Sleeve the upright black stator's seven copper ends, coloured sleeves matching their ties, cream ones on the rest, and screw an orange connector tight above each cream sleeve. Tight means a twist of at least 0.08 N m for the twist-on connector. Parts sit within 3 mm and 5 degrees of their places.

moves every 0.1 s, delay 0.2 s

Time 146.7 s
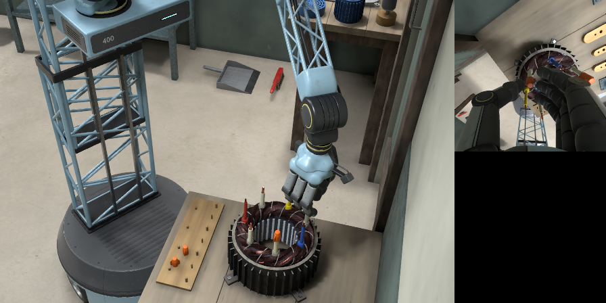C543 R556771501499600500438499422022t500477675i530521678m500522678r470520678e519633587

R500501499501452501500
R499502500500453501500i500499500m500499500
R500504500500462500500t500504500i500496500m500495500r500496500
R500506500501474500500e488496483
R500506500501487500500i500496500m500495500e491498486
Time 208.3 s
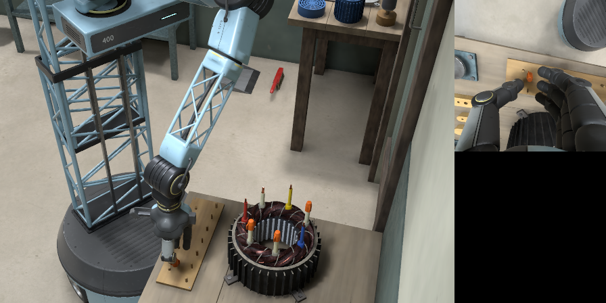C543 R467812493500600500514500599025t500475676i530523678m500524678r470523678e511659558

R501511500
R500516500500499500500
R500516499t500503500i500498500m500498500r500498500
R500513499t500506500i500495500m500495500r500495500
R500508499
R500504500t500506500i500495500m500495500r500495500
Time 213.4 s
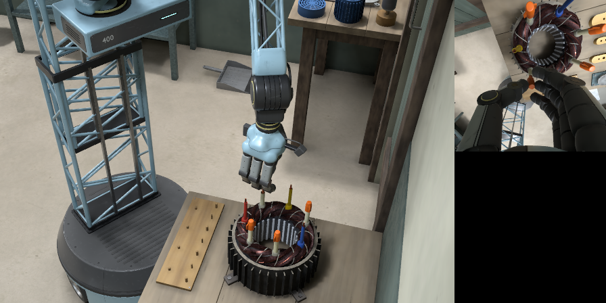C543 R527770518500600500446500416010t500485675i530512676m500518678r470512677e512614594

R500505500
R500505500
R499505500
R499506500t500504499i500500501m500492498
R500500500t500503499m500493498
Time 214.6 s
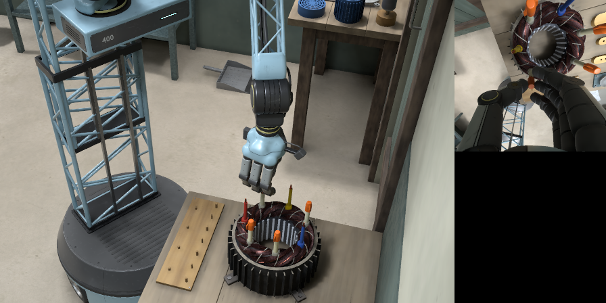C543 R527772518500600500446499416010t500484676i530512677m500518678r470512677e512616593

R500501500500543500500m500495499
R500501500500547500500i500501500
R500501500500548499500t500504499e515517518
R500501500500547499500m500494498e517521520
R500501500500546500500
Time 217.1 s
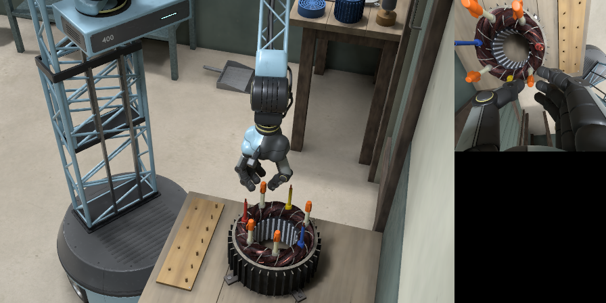C543 R527771517500600499406500533021t500477676i530521678m500521678r470521678e523627606

R499499500501454500500e489486486
R499500500501454500500
R500500500500454500500
R499500500500453500500
R499499500500453500500
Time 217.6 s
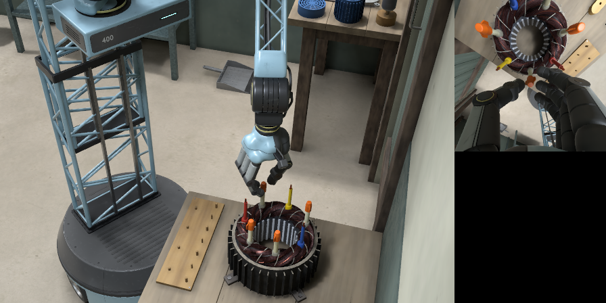C543 R527771517500600500412500452021t500477676i530521678m500521678r470521678e517620599

R499499500500453500500
R500500500500456500500
R500501500500463501500
R500501499500468501500
R499502500501471500500t500503500i500497500m500497500r500497500e484491480
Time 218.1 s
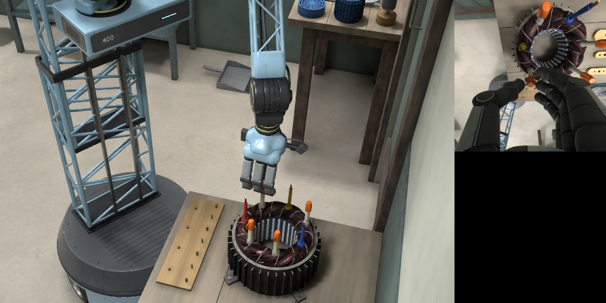C543 R527771517500600499476499403021t500477676i530521678m500521678r470521678e510613591

R498505500501476500500t500505500i500495500m500494500r500495500e475488468
R499506499500482500500t500505500i500495500r500495500e474489467
R501504499500490500500t500505500i500495500m500495500r500495500
Rt500502499i500499499m500499499r500499499
Rt500506498i500498499m500497499r500498499
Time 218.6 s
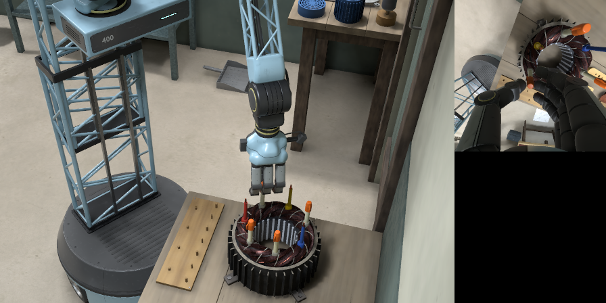C543 R527773517499600500520500402012t500481676i530516678m500516679r470516678e500609579

Rt500509496i500497498m500495497r500497498
R500500499500506499500m500494498
R500500500500521499500t500509497i500497499m500493498r500497499
R500500500499536500500
R500500500499546500500t500508497
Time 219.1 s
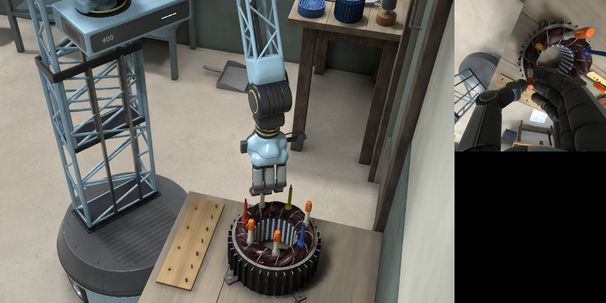C543 R527773517500600500515500401011t500483675i530513676m500517678r470513676e501609579

R501500500499551500500i500499500
R500500499500552500500m500492497r500499500
R500500500500551500500
R500500500499549500500i500499500
R500500500499548500500
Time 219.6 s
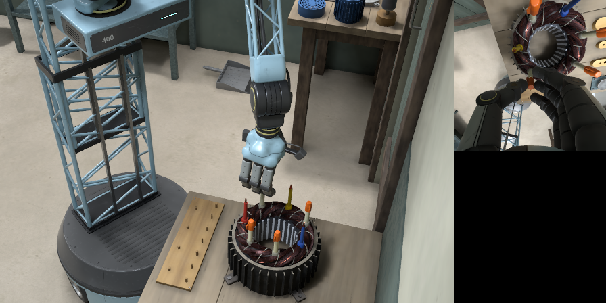C543 R527773517499600500435499424011t500483675i530511676m500517678r470511676e510615590

R500500500499548500500
R500500500499548500500
R500500500499547500500
R499500500499546500500e516519520
R499500500500546499500
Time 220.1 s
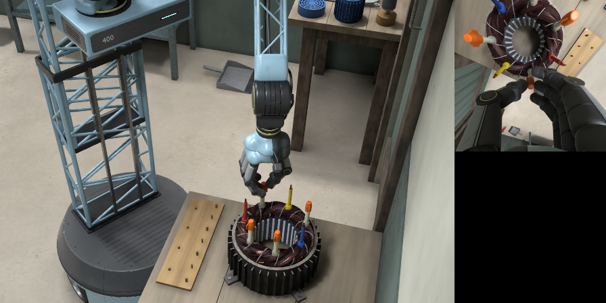C543 R527773517499600499400499502011t500483675i530511676m500517678r470511676e519623600

R500500501500545499500e514519517
R500500501500544500500
R500500501499544501500
R500500501499544500500
R500500501500544500500
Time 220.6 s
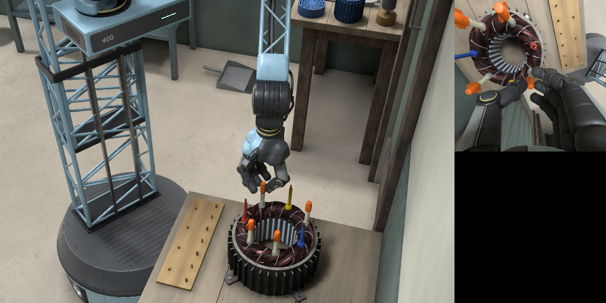C543 R527773517498600500433499575011t500483675i530511676m500517678r470511676e526632608

R500500501500544500500
R500500501500544500500
R500500502499543500500
R500500501499543500500
R500500501500544500500
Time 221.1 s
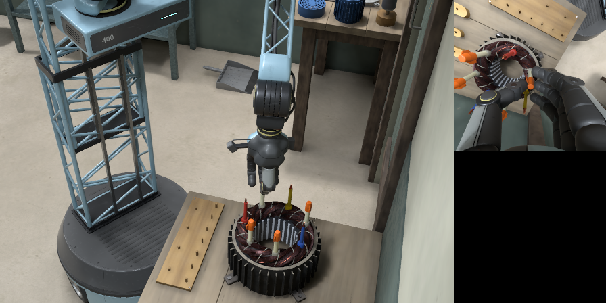C543 R527773517498600500515501599011t500483675i530511676m500517678r470511676e529639613

R500500501500544499500
R500501501500544499500
R500500502500544500500
R501500502500544500500
R501501502499543500500
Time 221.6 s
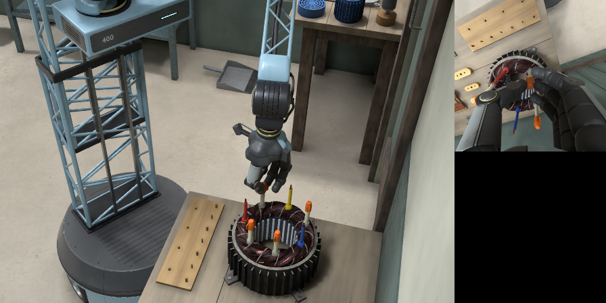C543 R527773517499600500582501558011t500483675i530511676m500517678r470511676e532645616

R501500502499543500500e504512507
R501500502500544500500
R501501501500544499500
R501500501500543499500
R501500502500542500500
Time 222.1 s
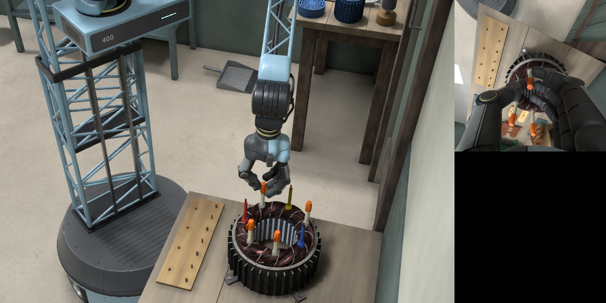C543 R527773517499600500599501489011t500483676i530511676m500516678r470511676e533650619

R501501501500542500500e503510506
R501500501500542500500
R501500501500542499500t500506498m500495499
R501501501499542499500t500501500m500499500
R501500501499542500500t500499500m500501500
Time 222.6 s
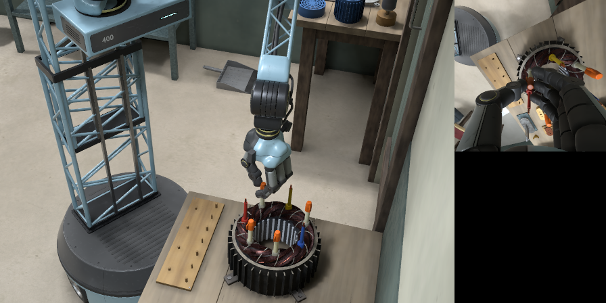C543 R527773517499600500564501423011t500483675i530511676m500517678r470511676e535655621

R501501501500536500500i500501500r500501500
R500501501500527500500t500499500i500502500r500502500e501506502
R500498500500511500500t500498500m500501500
R500493500500494500500t500496500i500505500m500504500r500505500
R500492500500478500500t500495499i500504500m500504499r500504500
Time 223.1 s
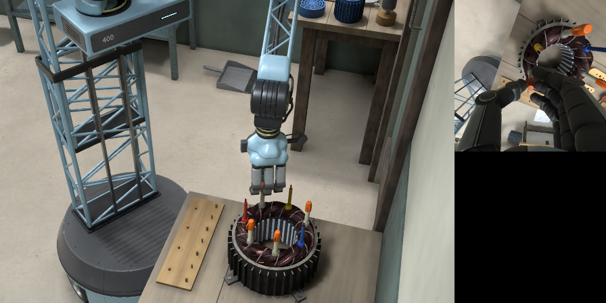C543 R527773517499600500507500400014t500481676i530512676m500519678r470512676e535657623

R499496500501466500500t500497500i500506501m500502500r500505501
R500499500501460500500i500505501r500505501e499495497
R500500499500458500500i500505501m500499500
R500500500500458500500i500503501r500503501
R500500500501458500500i500502501r500502501
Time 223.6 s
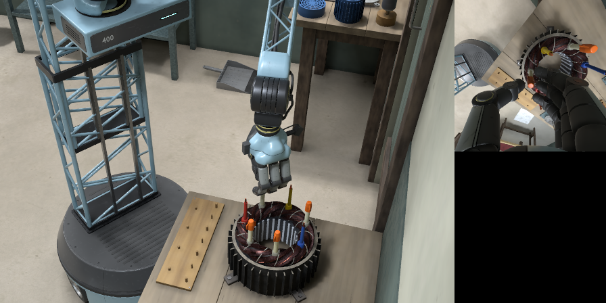C543 R527771517500600500561500421022t500477676i530519677m500522678r470519677e534653622

R500500499501458501500
R500500499500458500500
R500499501500457500500
R499499501500456500500e498494498
R500500500501456500500
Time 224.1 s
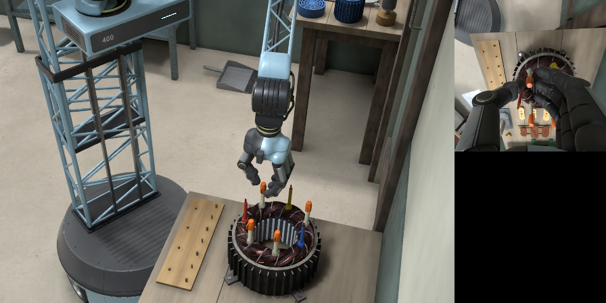C543 R527771517499600500599501486021t500477676i530521678m500521678r470520678e533648619

R501500500501457501500
R500499500500457501500
R499500500500456500500
R499500500500456500500
R500500499501456500500
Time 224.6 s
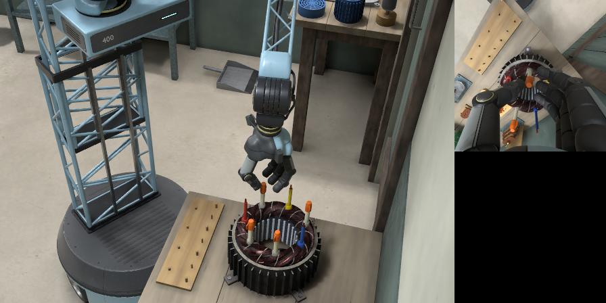C543 R527771517498600500584501555021t500477676i530521678m500521678r470520678e531643617

R500500500501456500500
R500499500500456500500
R500499500500456500500
R499499501500456500500e495489494
R500500500501457500500
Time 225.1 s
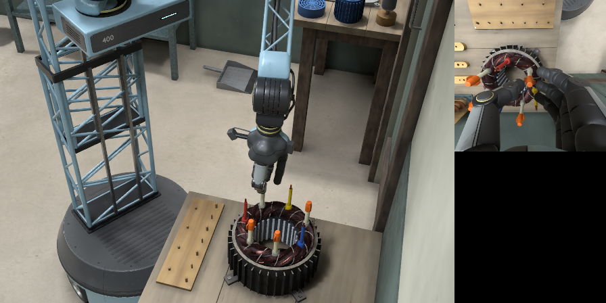C543 R527771517499600500518500598021t500477676i530521678m500521678r470520678e528636612

R499500500500457501500
R499500500500456500500
R500499500500456500500
R499500500501456500500e487481484
R500500500501455501500
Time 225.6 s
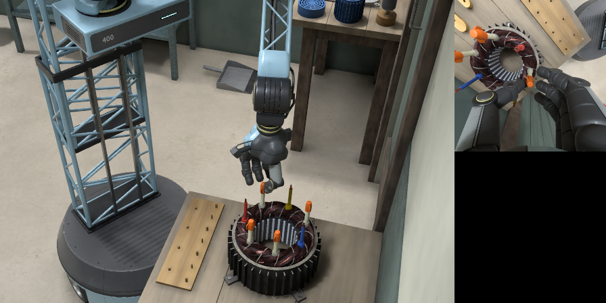C543 R527771517499600499442500582021t500477676i530521678m500521678r470520678e524629608

R499499499500454500500
R500499500500454500500
R499500500501455500500
R500500500501454500500
R500499499500453500500
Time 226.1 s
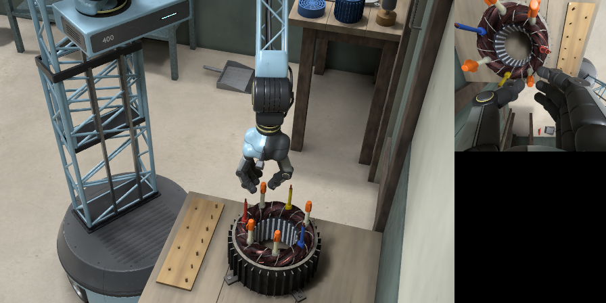C543 R527771517499600499400499505021t500477676i530521678m500521678r470520678e517620599

R499499500500452500500
R500500500501452500500
R500500499501451501500
R500500499501450500500
R499500500501448500500
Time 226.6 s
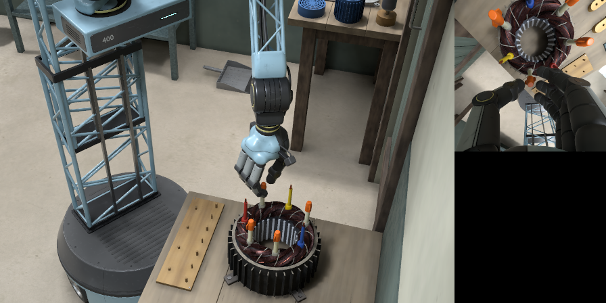C543 R527771517499600499433499426021t500477676i530521678m500521678r470520678e509613590

R499500500501447500500
R500501500500448500500t500501500i500499500m500499500r500499500
R500505500500459500500t500505500i500495500m500495500r500496500
R500507500501473500500e486498479
R500505500501487500500i500495500m500495500r500495500e489499484
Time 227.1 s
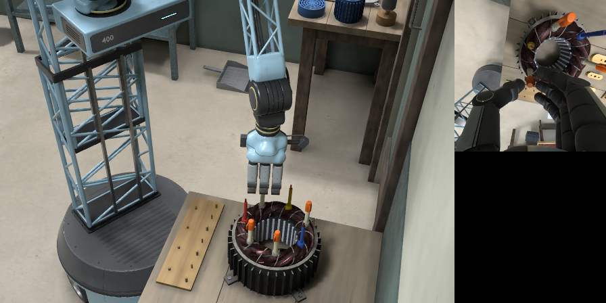C543 R527772517500600499510499401020t500477676i530520678m500521678r470520678e500608579

R500502499500496500500i500499500m500499500r500499500e494499492
Rt500503499i500499500m500499500r500499500e499500499
Rt500506498i500498499m500497499r500498499
R499500500500502500500t500510496i500496498m500495498r500496498
R499500500500515500500m500494497
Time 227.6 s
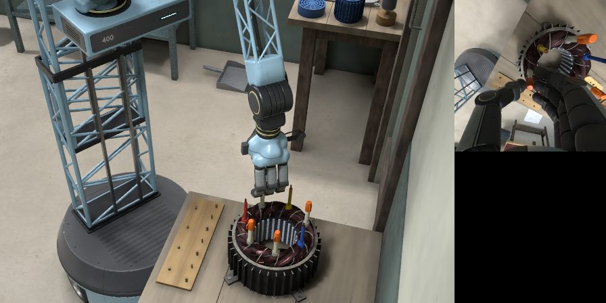C543 R527774517499600500528500404013t500481676i530516678m500517678r470516678e497608575

R500500499500532500500t500510496i500496499m500493498r500496499
R500500499500545499500
R499500499499552499500m500492498
R499500499499555500500
R499500499500554500500t500510497i500499500
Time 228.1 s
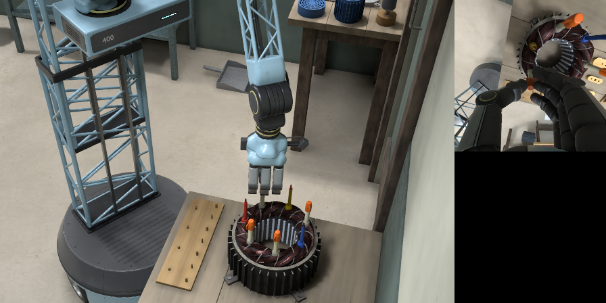C543 R527774517500600500479500402011t500483675i530511676m500517678r470511676e503611581

R499500499500553500500
R498500500500552500500r500499500
R499501500499550500500t500510496m500492497
R499501500499549500500
R498500500500548500500t500508497
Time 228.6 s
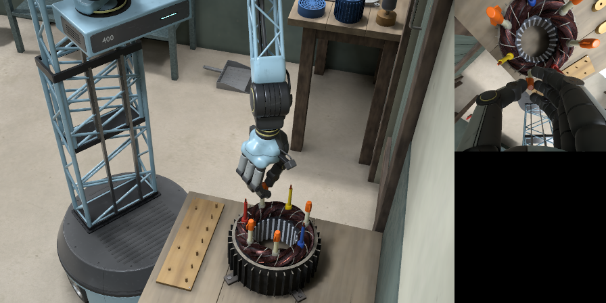C543 R527774517500600500408500461011t500483676i530510676m500517678r470510676e513617592

R498501501500547500500r500501500
R498501501500547500500
R498500501500547500500e518521522
R499501502500546500500t500508497i500501500
R499501502500546501500m500493498
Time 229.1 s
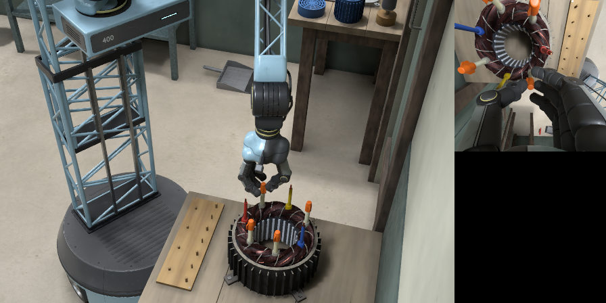C543 R527774517500600500415500553011t500483676i530510676m500517678r470511676e521625601

R499501502500545500500
R499501502500545500500
R499500502500544500500
R499501502500544500500
R500501502500545500500
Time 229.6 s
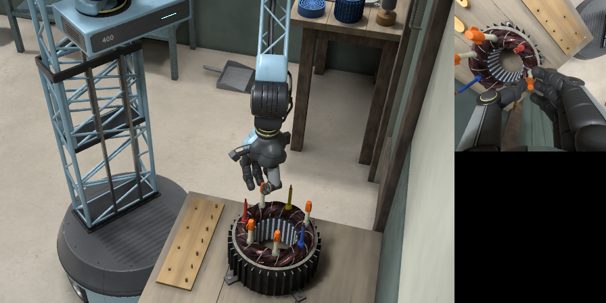C543 R527774517499600500473500596011t500483676i530511676m500517678r470511676e526633609

R500501503500545500500
R500501503500544500500
R500501502500543500500
R500501502500543500500m500493497
R501501502500543500500
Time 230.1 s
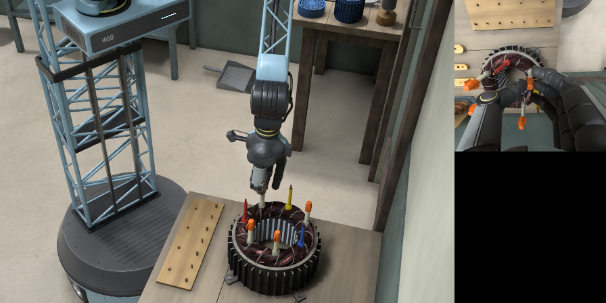C543 R527774517499600499551501586011t500483676i530511676m500517678r470511676e530640613

R501501502500543500500
R501501502500543500500
R501501502500542499500i500499500e505514507
R501501502500542499500
R501501502500543500500
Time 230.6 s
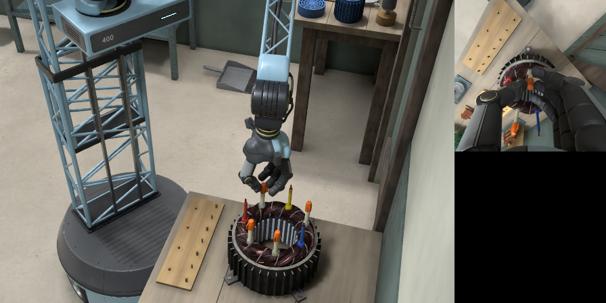C543 R527774517499600499598501518011t500483676i530511676m500517678r470511676e532646617

R501501501500543500500m500492497
R501501501500543500500
R501501501500543499500
R501501501500542499500
R501501501500542500500t500506498m500494498
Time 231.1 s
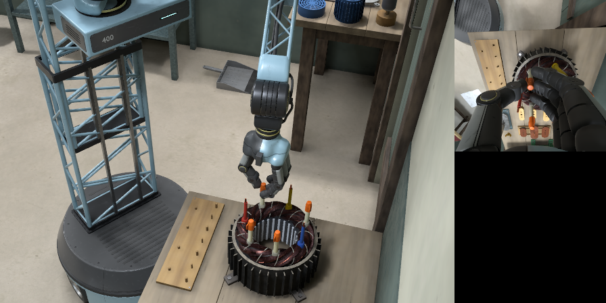C543 R527774517499600499582500443011t500483676i530510676m500517678r470511676e534651620

R501501500500543500500t500502499m500498499
R501501500500543500500t500499500m500501500e503511505
R501501500500538499500i500501500r500501500
R501501500500529500500t500499500i500502500m500501500r500502500
R500498500500515500500t500499500m500501500
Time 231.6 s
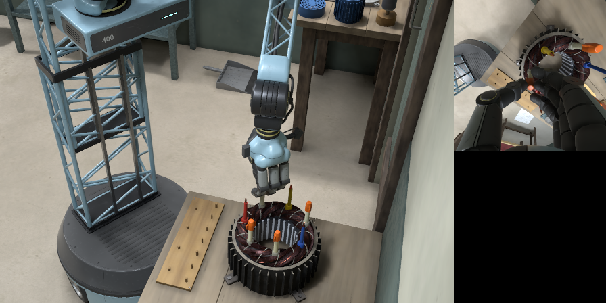C543 R527774517499600500527500404013t500482676i530510676m500518678r470511676e535655622

R499494500500498500500t500497500i500504500m500503500r500504500
R500492500500481500500t500495500i500504500m500504500r500504500
R499495500500467500500t500496500i500506501m500503500r500505501
R500499500501460500500i500506501m500501500r500505501
R500500500501457500500i500505502m500499500e498493497
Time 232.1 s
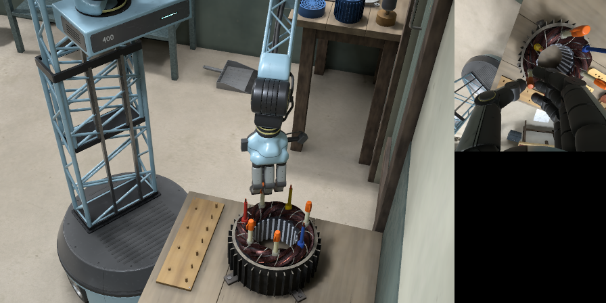C543 R527772517499600499526500403020t500478676i530514676m500521678r470515676e534653622

R500500500500457500500i500504501r500503501
R499500501500457500500r500502501
R499499501500457500500r500502501
R499499500500457500500i500501500
R500500500500457501500
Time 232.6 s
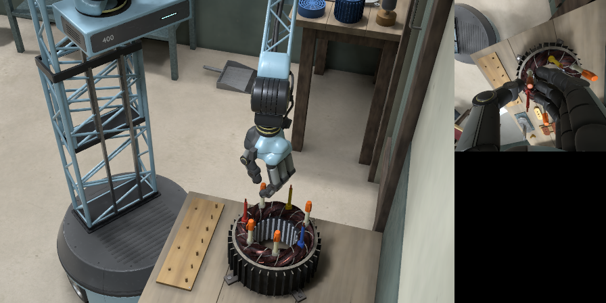C543 R527772517500600500586500449021t500477676i530520678m500521678r470520678e533648619

R500500500500457501500e498494497
R500500500501457500500
R499500500501457500500
R499499500500457500500
R500500500500457500500
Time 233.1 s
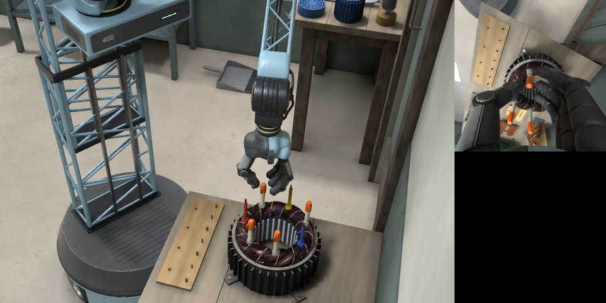C543 R527772518499600500597500525021t500477676i530521678m500521678r470521678e531643616

R500500501500457500500
R499500499500457500500
R499499499500457500500
R499499500500457501500e495490494
R500500500500456501500
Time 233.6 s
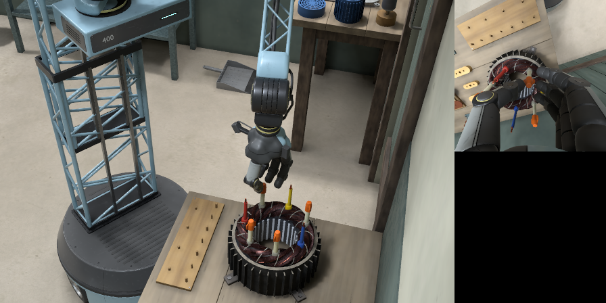C543 R527772517499600500551500586021t500477676i530521678m500521678r470521678e528636612

R500500500500456500500
R499500500501456500500
R499499499500455500500
R500500500500455500500
R500500500500455500500
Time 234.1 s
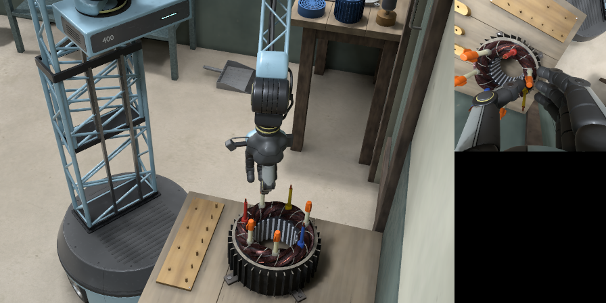C543 R526772517499600500473500596021t500477676i530521678m500521678r470521678e524630607

R500500500500455500500e487482483
R500499499500454500500
R500499499501453501500
R500499500501453501500
R500500500500453500500
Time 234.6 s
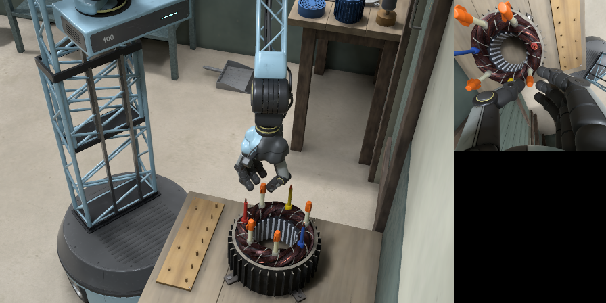C543 R527772517499600500407499537021t500477676i530521678m500521678r470521678e518621599

R499499499500453499500
R499500499500452500500
R500500500500451500500
R500500501501449500500
R499499500501448500500
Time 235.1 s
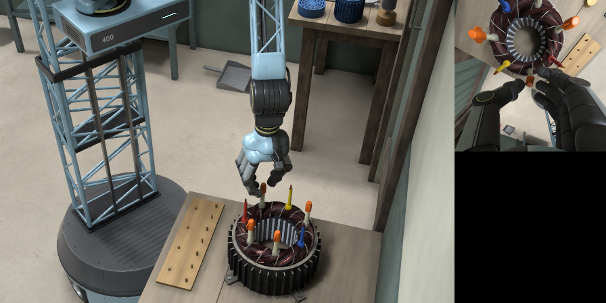C543 R527772517499600499412499452021t500477676i530521678m500521678r470521678e510614590

R499499499500448500500
R500500499500447500500
R500501500500447501500t500501500m500498500
R500505500501457501500t500505500i500496500m500495500r500496500
R500509500501471500500m500494500r500495500
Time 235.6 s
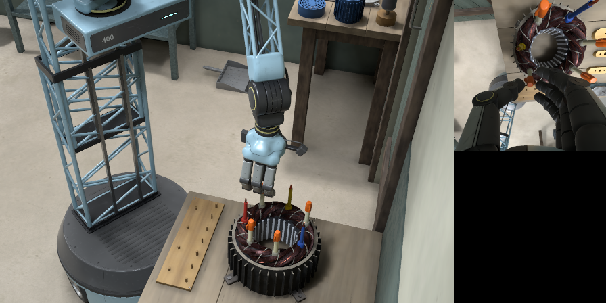C543 R527772517500600499480499402021t500477676i530521678m500521678r470521678e500608579

R500509500500484500500t500505500i500495500m500494500
R500504500500494500500t500505500i500495500m500499500r500495500
Rt500502499i500501500m500498499r500499500
Rt500506497i500499499m500496498r500499499
Rt500509496i500498498m500492497r500497498
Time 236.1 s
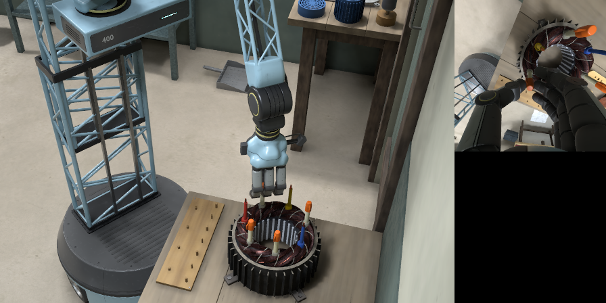C543 R527775517499600500518500402013t500481676i530515678m500517679r470515678e498609575

R500500500500512500500t500511495i500496498m500492497r500496498
R500500500500528499500
R500500500499542499500t500510496m500492497
R500500500499551500500m500491497
R500500500500554500500i500499500
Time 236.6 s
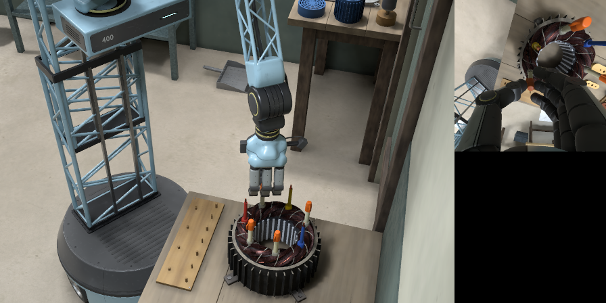C543 R527775517500600500492500400011t500483675i530513676m500517678r470512676e501610578

R500500500500553500500
R500500500499552500500
R500500500499551500500
R500500500499549500500
R499501500500548500500
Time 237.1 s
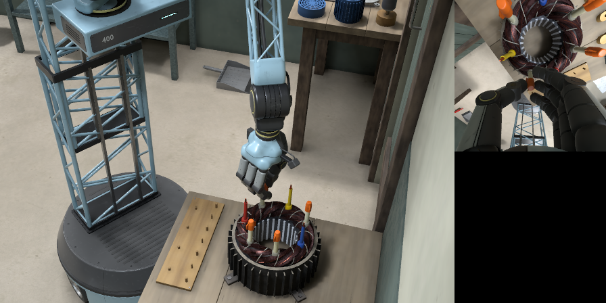C543 R527775517499600499414499449011t500483675i530512676m500518679r470511676e512617590

R499500500500547500500
R500500500499547500500
R500500501499546500500
R499501501500545500500e515519519
R500501501500545499500
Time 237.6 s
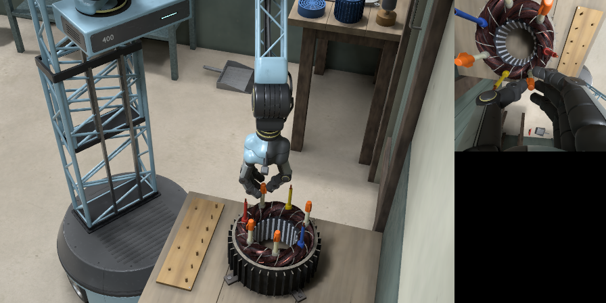C543 R527775517499600499406499534011t500483675i530512676m500518679r470511676e520624600

R500501501499545500500m500490497
R499500501500545500500t500509497
R500501501500544500500
R500501501500544500500
R500501502500544500500
